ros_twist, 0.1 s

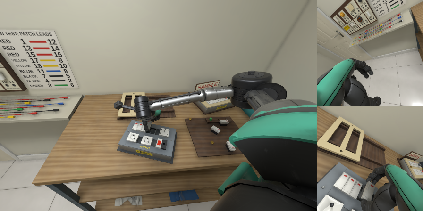R 465 -259 92, 1 1 -100, 66 -75 0, 41, tips 15 18 124, 24 74 125, 6 74 125, -10 42 56, -22 42 51. L 424 520 298, 0 0 -100, -100 0 0, 55, tips 15 -12 124, 24 -81 126, 6 -82 125, -10 -40 66, -21 -39 60. Base. Head -35 37. Camera 109 -50 551, 62 -46 -64, -58 -82 3

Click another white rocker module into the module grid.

right_twist: {linear: {x: 0.000, y: 0.000, z: 0.000}, angular: {x: 0.00, y: 0.00, z: 0.00}}
right_gripper: {position: 0.026}
right_thumb: {thumb_x: 0.000, thumb_y: 0.000, thumb_z: 0.000}
right_index: {index_x: 0.000, index_y: 0.000, index_z: 0.000}
right_middle: {middle_x: 0.000, middle_y: 0.000, middle_z: 0.000}
right_ring: {ring_x: 0.000, ring_y: 0.000, ring_z: 0.000}
right_little: {little_x: 0.000, little_y: 0.000, little_z: 0.000}
left_twist: {linear: {x: 0.000, y: 0.000, z: 0.000}, angular: {x: 0.00, y: 0.00, z: 0.00}}
left_gripper: {position: 0.055}
left_thumb: {thumb_x: 0.000, thumb_y: 0.000, thumb_z: 0.000}
left_index: {index_x: 0.000, index_y: 0.000, index_z: 0.000}
left_middle: {middle_x: 0.000, middle_y: 0.000, middle_z: 0.000}
left_ring: {ring_x: 0.000, ring_y: 0.000, ring_z: 0.000}
left_little: {little_x: 0.000, little_y: 0.000, little_z: 0.000}
cmd_vel: {linear: {x: 0.000, y: 0.000}, angular: {z: 0.00}}
head: {pan: 0.00, tilt: 0.00}
